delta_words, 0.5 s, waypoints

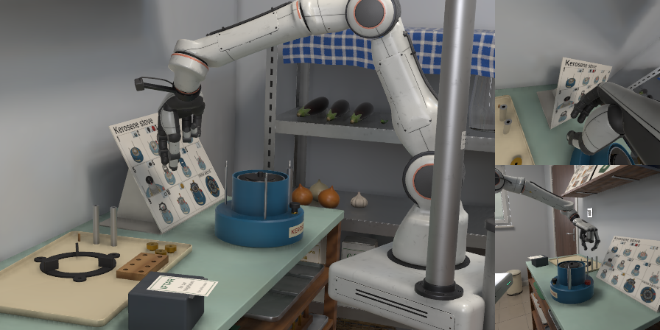R -175 405 1916, 0 100 4, -24 -4 97, 30, tips 21 41 176, 34 92 178, 9 92 178, -14 57 93, -30 56 85. Base. Camera 607, 0 21 98, 100 -2 0

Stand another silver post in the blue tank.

R left 156 down 36 near 53 tipnear 1 cw 1 open 1t500500500i500500500m500499500r500500500l500500500 B500500500
